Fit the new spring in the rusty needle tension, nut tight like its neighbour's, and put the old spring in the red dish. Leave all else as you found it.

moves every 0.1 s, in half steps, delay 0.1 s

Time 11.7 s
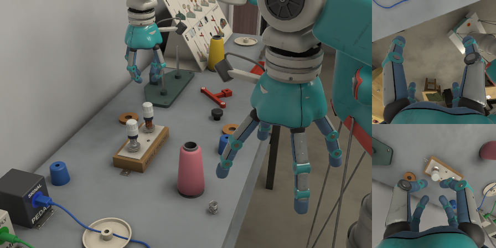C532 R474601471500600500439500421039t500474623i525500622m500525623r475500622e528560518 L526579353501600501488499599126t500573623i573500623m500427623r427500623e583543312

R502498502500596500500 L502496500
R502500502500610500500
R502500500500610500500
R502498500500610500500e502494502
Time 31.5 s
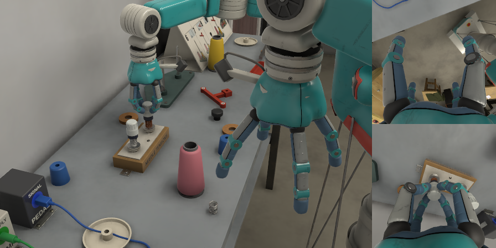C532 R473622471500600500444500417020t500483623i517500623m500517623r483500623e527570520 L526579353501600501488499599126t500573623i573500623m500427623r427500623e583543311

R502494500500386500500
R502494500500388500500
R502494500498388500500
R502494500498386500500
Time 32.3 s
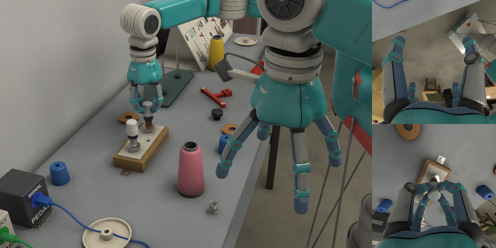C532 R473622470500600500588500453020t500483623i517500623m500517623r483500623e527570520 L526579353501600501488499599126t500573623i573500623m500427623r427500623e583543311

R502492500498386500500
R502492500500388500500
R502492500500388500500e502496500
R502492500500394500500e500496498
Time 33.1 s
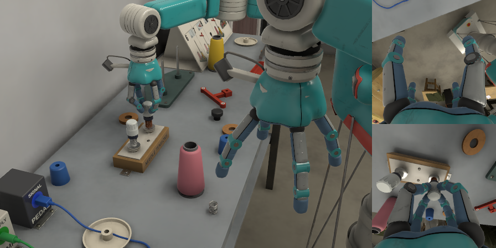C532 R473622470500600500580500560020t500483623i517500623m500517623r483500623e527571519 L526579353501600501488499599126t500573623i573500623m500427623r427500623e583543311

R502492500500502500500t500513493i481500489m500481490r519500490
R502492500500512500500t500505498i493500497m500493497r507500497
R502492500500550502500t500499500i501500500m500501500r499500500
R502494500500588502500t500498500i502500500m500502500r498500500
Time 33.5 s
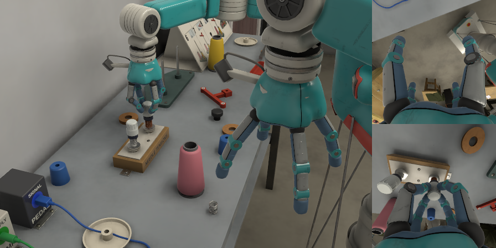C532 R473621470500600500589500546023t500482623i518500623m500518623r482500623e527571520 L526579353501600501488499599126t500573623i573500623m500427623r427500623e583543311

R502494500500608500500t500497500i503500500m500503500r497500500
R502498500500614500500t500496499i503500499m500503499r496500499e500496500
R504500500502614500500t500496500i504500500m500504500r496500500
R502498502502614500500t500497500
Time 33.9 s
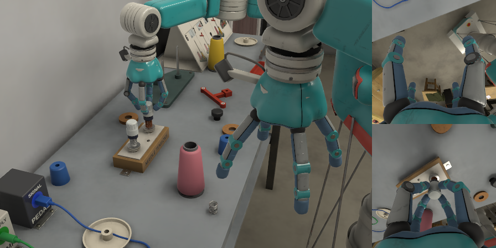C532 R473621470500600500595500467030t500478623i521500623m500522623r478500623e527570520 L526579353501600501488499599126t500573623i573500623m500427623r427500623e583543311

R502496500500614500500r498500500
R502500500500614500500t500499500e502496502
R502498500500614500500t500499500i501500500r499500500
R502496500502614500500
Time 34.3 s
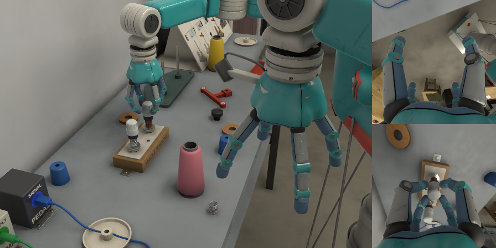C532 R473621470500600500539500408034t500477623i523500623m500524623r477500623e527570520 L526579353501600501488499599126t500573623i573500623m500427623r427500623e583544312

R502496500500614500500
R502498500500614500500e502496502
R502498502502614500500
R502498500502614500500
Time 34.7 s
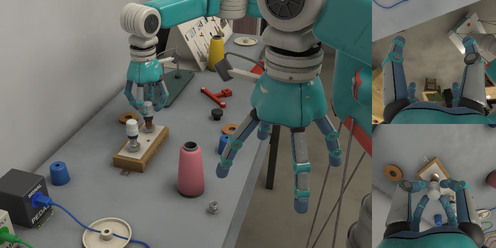C532 R473621470500600500458500409034t500476623i524500623m500524623r476500623e527569519 L526578353500600501488499599126t500573623i573500623m500427623r427500623e583543312

R502498500500614500500
R502498502500614502500e498494500
R502498502502614502500
R502496500500614500500
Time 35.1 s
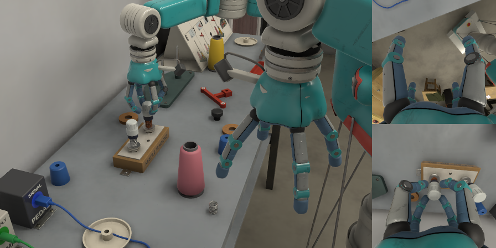C532 R473621471500600500405500470034t500476623i524500623m500524623r476500623e527569520 L526578353500600501488499599126t500573623i573500623m500427623r427500623e583543311

R502498500500614500500
R502498500500614500500e500494500
R502498500500614500500
R502494500502614502500
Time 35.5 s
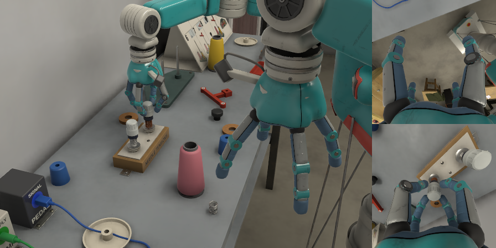C532 R473622470500600500414500551034t500476623i524500623m500524623r476500623e527568520 L526579353501600501488499599126t500573623i573500623m500427623r427500623e583543311

R502496500502614500500
R502498500500614500500e502494502
R502498500500614500500
R502496500502614502500
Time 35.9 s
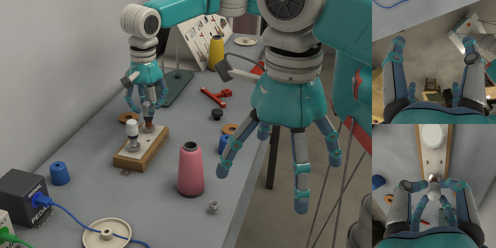C532 R473622471500600500480500598034t500476623i524500623m500524623r476500623e527567519 L526579353501600501488499599126t500573623i573500623m500427623r427500623e583543312

R502496500502614502500
R502498500500606500500
R502498500500568500500e502492500
R502498500500526500500
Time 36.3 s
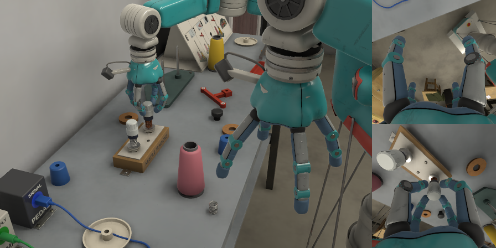C532 R473622470500600500548500588034t500476623i524500623m500524623r476500623e527567519 L526578353501600501488499599126t500573623i573500623m500427623r427500623e583543311

hold
hold
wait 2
Rt500505500i495500500m500495500r504500500
R502496500500498500500
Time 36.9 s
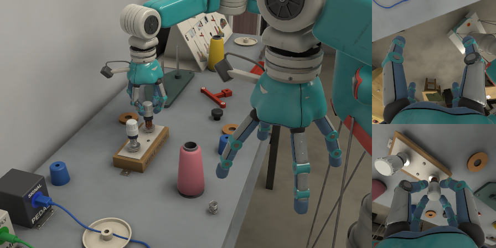C532 R473622470500600500550500587034t500476623i524500623m500524623r476500623e527566519 L526579353501600501488499599126t500573623i573500623m500427623r427500623e583543311

Ri495500500m500495500r505500500
R502496500500496500500t500505500i495500500m500495500r505500500
R502496500500494502500i495500500m500495500r505500500
R502496500500484502500t500499500i500500499m500499500r505500500
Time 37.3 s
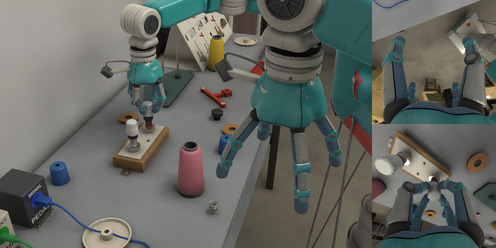C532 R473622470500600500548500588024t500482623i519500624m500519624r481500623e527566519 L526579353501600501488499599126t500573623i573500623m500427623r427500623e583543311

R502498500500448500500t500504498i493500497m500493497r506500498
R502498500500410498500t500511494i483500491m500483491r515500492
R500496500500392500500t500514493i480500489m500480489r518500489
R500496500498388500500i481500490r517500490
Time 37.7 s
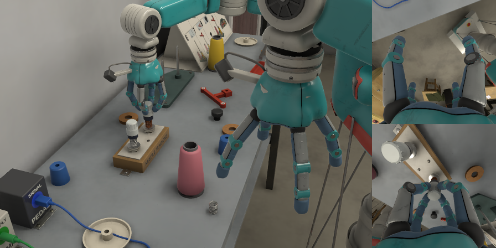C532 R473622470500600500503500600022t500483623i518500623m500517623r483500623e527568519 L526579353501600501488499599126t500573623i573500623m500427623r427500623e583543311

R502496500498388500500t500514493i479500489m500479488r519500489e500500502
R502494500498386500500t500516492i477500487m500477487r522500487
R502494500500386500500t500514493i479500489m500480489r519500489
R502494500500386500500t500515492i477500487m500477487r522500487
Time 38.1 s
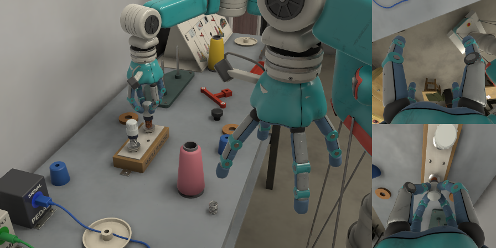C532 R473622471500600500429500570021t500483623i517500623m500517623r483500623e527568520 L526579353501600501488499599126t500573623i573500623m500427623r427500623e583543311

R502494500500388500500t500517490i475500485m500475484r524500485
R502494500498388500500e498496498
R502494500498388500500t500517491m500475485
R502494500500386500500
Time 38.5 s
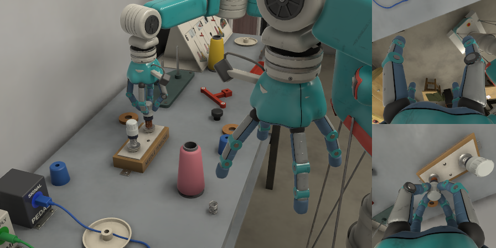C532 R473622471500600500400500496020t500483622i517500623m500517623r484500623e527569520 L526578353501600501488499599126t500573623i573500623m500427623r427500623e583543311

R502492500500386500500
R502492500500386500500
R502492500500386500500e498498496
R502492500500388500500e500496498
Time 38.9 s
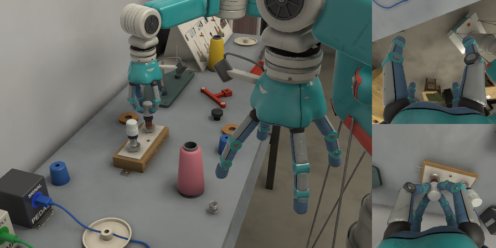C532 R473622471500600500437500423020t500483623i517500623m500517623r484500623e527570520 L526579353501600501488499599126t500573623i573500623m500427623r427500623e583543311

R502492500498388500500
R502492500498388500500
R502492500500386500500
R502492500500386500500e502496500
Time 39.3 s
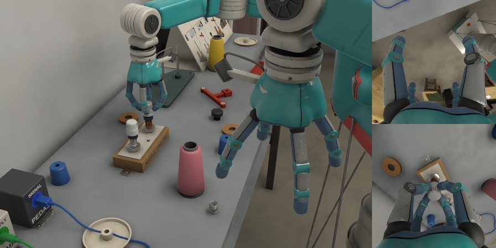C532 R473622470500600500514500401020t500483623i517500623m500517623r484500623e527571520 L526578353501600501488499599126t500573623i573500623m500427623r427500623e583543311

R502492500500388500500
R502492500500386500500
R502492500500388500500
R502490500498386500500
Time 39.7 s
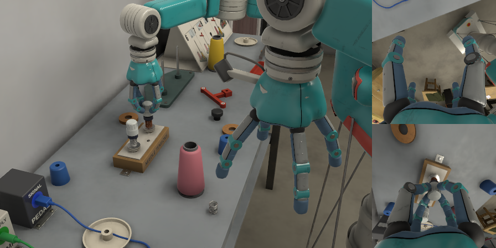C532 R473622470500600500583500444020t500483623i517500623m500517623r484500623e527571520 L526578353501600501488499599126t500573623i573500623m500427623r427500623e583543312

R502490500498388500500e500496500
R502490500500386500500e502494500
R502490500500388500500e502498500
R502490500500394500500e500498498
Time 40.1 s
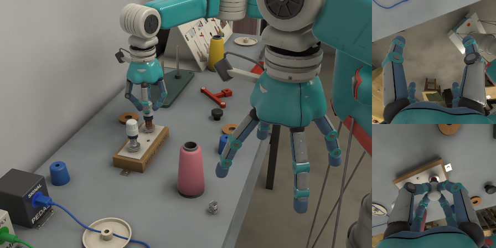C532 R473622470500600500597500523020t500483623i517500623m500517623r484500623e527571520 L526579353501600501488499599126t500573623i573500623m500427623r427500623e583543312

R502490502498432500500
hold
hold
hold
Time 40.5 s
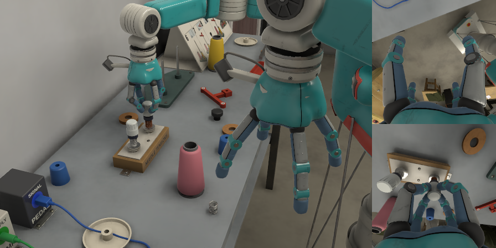C532 R473621470500600500581500559020t500483623i517500623m500517623r484500623e527571520 L526579353501600501488499599126t500573623i573500623m500427623r427500623e583543311

R502490500t500513493i481500490m501481489r519500489
R502490500500512502500t500505498i493500497m500493497r507500497
R502490500502550502500t500499500i501500500m500501500r499500500
R502492500502590500500t500498500i502500500m500502500r498500500
R502494500500610500500t500497500i503500500m500503500r497500500
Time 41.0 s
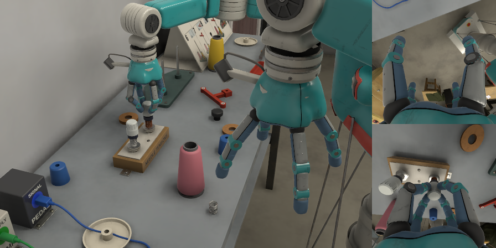C532 R473621470500600500593500538024t500482623i519500623m500519623r482500623e527571520 L526578353501600501488499599126t500573623i573500623m500427623r427500623e583543311

R502498500500612500500t500496500i504500500m500503500r496500500e502494502
R502500502500614500500t500496500i504500500m500504500r495500500
R502498500502614500500t500497500
R504498500502614500500t500498500
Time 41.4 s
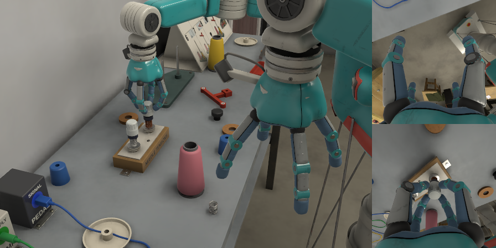C532 R473621470499600500590500457032t500478623i523500623m500522623r478500623e527570520 L526579353501600501488499599126t500573623i573500623m500427623r427500623e583544312

R504500500500614500500
R502500502500614500500e500496500
R502498502500614500500
R502496500500614500500
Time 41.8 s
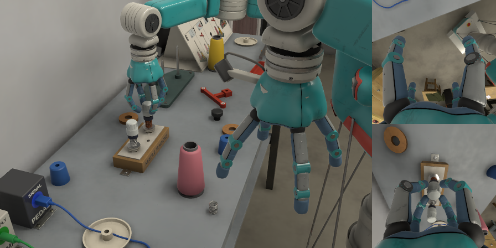C532 R473621471500600500528500404034t500476623i524500623m500524623r476500623e527570520 L526578353500600501488499599126t500573623i573500623m500427623r427500623e583543311

R502498500500614500500
R500498500502614500500e502496498
R502498500502614500500
R502496500500612500500
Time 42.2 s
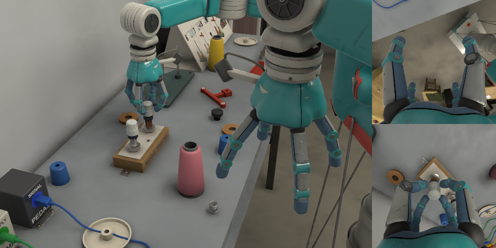C532 R473621471500600500448500415034t500476623i524500623m500524623r476500623e527569519 L526579353501600501488499599126t500573623i573500623m500427623r427500623e583543312

R502496500500614500500e502498502
R502498500500614500500
R502496500500614502500
R502498500502614502500e500490498
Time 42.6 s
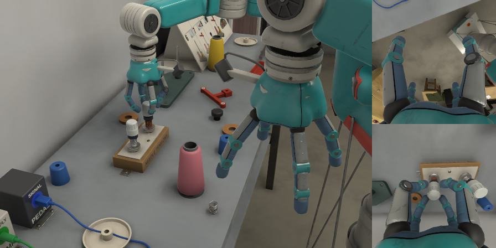C532 R473621470500600500402500481034t500476623i524500623m500524623r476500623e527569520 L526579353501600501488499599126t500573623i573500623m500427623r427500623e583543311

R502498500502614500500
R502496500500614500500
R502498502500614500500
R502496502500614500500
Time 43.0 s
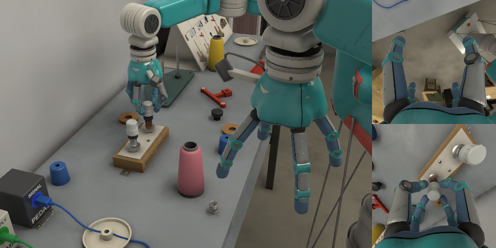C532 R473621470500600500420500560034t500476623i524500623m500524623r476500623e527568519 L526579353501600501488499599126t500573623i573500623m500427623r427500623e583543311

R502496500500614500500e500496500
R502498500502614502500
R502498500502614502500
R502498500500614500500e502492502
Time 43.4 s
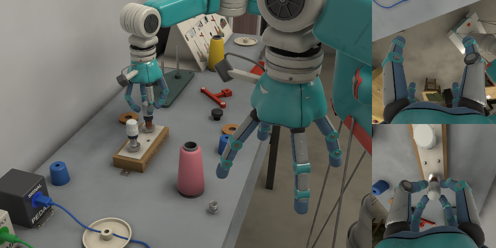C532 R473621471500600500491500600034t500476623i524500623m500524623r476500623e527568519 L526579353501600501488499599126t500573623i573500623m500427623r427500623e583543311

R502496500500606500500
R500496500500568500500
hold
R502498500500504500500
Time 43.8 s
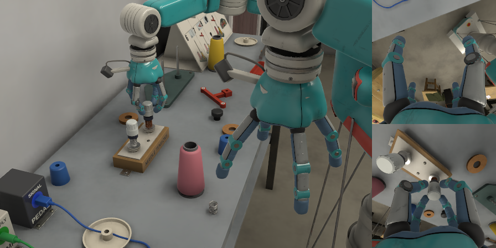C532 R473621470500600500550500587034t500476623i524500623m500524623r476500623e527567519 L526578353501600501488499599126t500573623i573500623m500427623r427500623e583544312

hold
Rt500504500i496500500m500495500r504500500
Rt500505500i495500500r505500500
R502496502500498500500t500505500i495500500m500494500
R502496502500496500500t500505500i494500500m500494500r505500500
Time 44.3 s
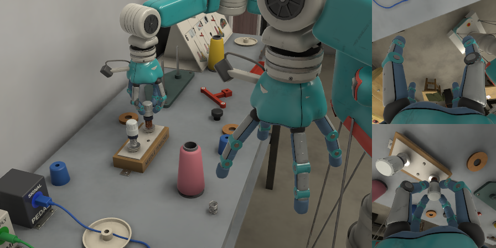C532 R473621470500600500550500586027t500480623i521500623m500520624r479500623e527567519 L526578353501600501488499599126t500573623i573500623m500427623r427500623e583544312

R502496500500496500500t500505500i495500500m500494500r505500500
R502498500500494500500t500500499i499500500m500499499r505500500
R502498500500486500500t500507496i490500495m500489494r509500495
R502498500500448500500t500514493i480500489m500479488r518500490
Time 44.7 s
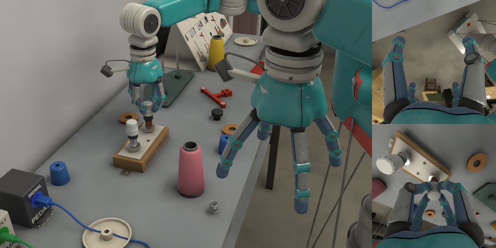C532 R473621470500600500546500589024t500481623i519500624m500518624r482500624e527567519 L526578353501600501488499599126t500573623i573500623m500427623r427500623e583544312

R502496500500410500500t500516492i477500486m500476486r521500487
R502496500498392500500t500513494i481500490m500481490r517500491
R502496500498386500500e500498500
R502494500498386500500i481500489m500480489r518500490
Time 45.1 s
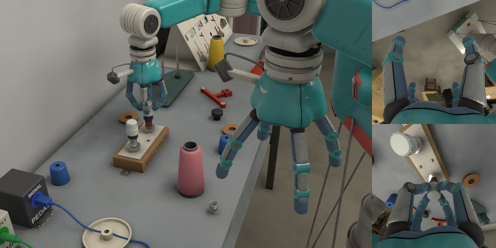C532 R473621471500600500484500599021t500483623i517500623m500517623r483500623e527568519 L526579353501600501488499599126t500573623i573500623m500427623r427500623e583543312

R502494500500386500500t500514493i480500489
R502494500500388500500t500515492i478500487m500477487r521500488
R502494500498386500500t500516492i477500487
R502494500498386500500t500516491i476500486m500476486r522500487e500502502
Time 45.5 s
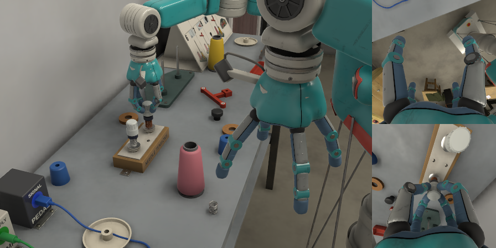C532 R473621471500600500416500555021t500483623i517500623m500517623r483500623e527569519 L526579353501600501488499599126t500573623i573500623m500427623r427500623e583543311

R502494500498388500500t500517491i475500485m500475485r524500486
R502494500500388500500
R502494500500388500500e500496498
R502494500498386500500
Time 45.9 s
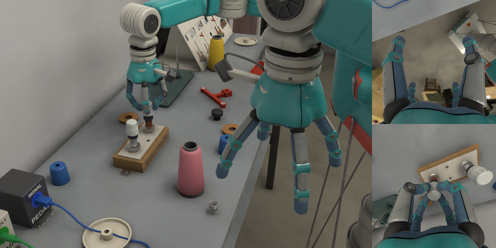C532 R473621470500600500403500475020t500483623i517500623m500517623r483500623e527569519 L526579353501600501488499599126t500573623i573500623m500427623r427500623e583543311

R502492500498386500500
R502492500500386500500
R502492500500386500500
R502492500500386500500e500496498
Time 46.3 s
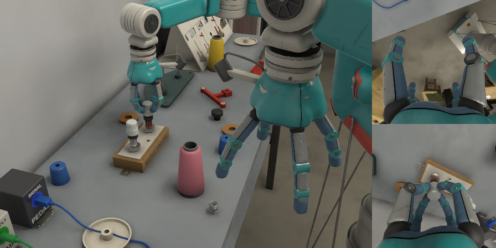C532 R473621470500600500453500412020t500483623i517500623m500517623r483500623e527570520 L526579353501600501488499599126t500573623i573500623m500427623r427500623e583543311

R502492500498388500500
R502492500498388500500
R502492500500386500500
R502492500500386500500
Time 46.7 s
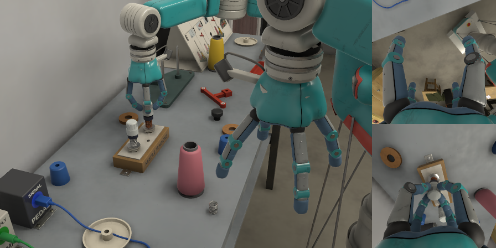C532 R473621470500600500533500406020t500483623i517500623m500517623r483500623e527570520 L526579353501600501488499599126t500573623i573500623m500427623r427500623e583543311

R502492500500386500500e500494498
R502492500498388500500
R502490500498388500500
R502490500500386500500
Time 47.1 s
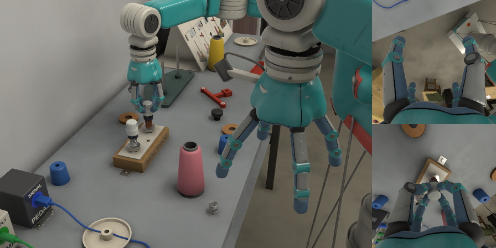C532 R473621470500600500592500461020t500483623i517500623m500517623r483500623e527570520 L526578353501600501488499599126t500573623i573500623m500427623r427500623e583543311

R502490500500386500500
R502490500498386500500
R502490500498394500500e500492500
R502490500500432500500e500494498
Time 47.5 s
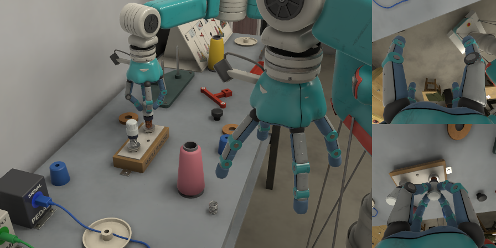C532 R473621470500600500591500541020t500483623i517500623m500517623r483500623e527571520 L526579353501600501488499599126t500573623i573500623m500427623r427500623e583543311

Re502494500
hold
R502490500500500502500
hold
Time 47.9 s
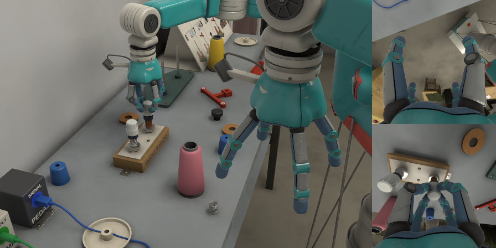C532 R473621470500600500581500559020t500483623i517500623m500517623r483500623e527570520 L526579353501600501488499599126t500573623i573500623m500427623r427500623e583543311

hold
R502490500500502500500t500513493i481500489m501480489r519500489
R502490500500512500500t500505498i493500497m500493497r507500497
R502490500500550500500t500499500i501500500m500501500r499500500
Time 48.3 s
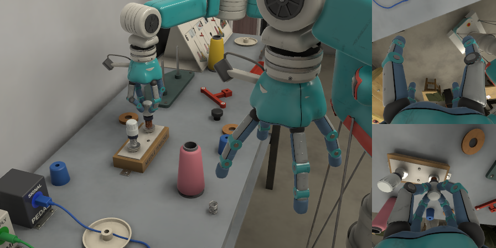C532 R473621470500600500582500558021t500483623i517500623m500517623r483500623e527570520 L526578353501600501488499599126t500573623i573500623m500427623r427500623e583543311

R502492500500590500500t500498500i502500500m500502500r498500500
R502494500500608500500t500497500i503500500m500503500r497500500
R502498500502612500500t500496500i504500500m500503500r496500500
R502500500502614500500t500496500i505500500m500505500r495500500e500498498
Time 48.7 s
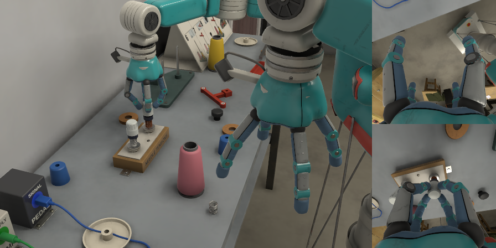C532 R473620470500600499600500497027t500480623i520500623m500520624r480500623e527571519 L527578353500600501488499599126t500573623i573500623m500427623r427500623e583543311

R502500502502614500500t500497500
R502498502500614500500i502500500
R504500500500614500500t500499500e500494500
R502498500500614500500
